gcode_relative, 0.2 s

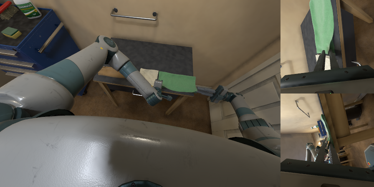R 519 -365 783, 14 99 -2, -42 4 -91, 16. L 525 -79 789, 75 -18 -64, -65 0 -76, 16. Base. Camera 115 6 1472, 41 7 -91, 15 -99 0

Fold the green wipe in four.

T1 G91 G1 X0.0 Y-3.9 Z1.7
T2 G91 G1 X-1.3 Y0.3 Z1.9
